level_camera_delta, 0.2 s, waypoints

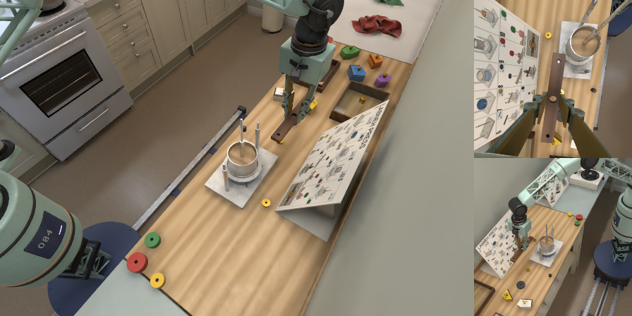R 174 603 586, 2 100 1, -80 1 59, 33. Base. Camera 1626, -3 83 56, 100 3 0

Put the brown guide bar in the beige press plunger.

R470457483499499502491 B500500500
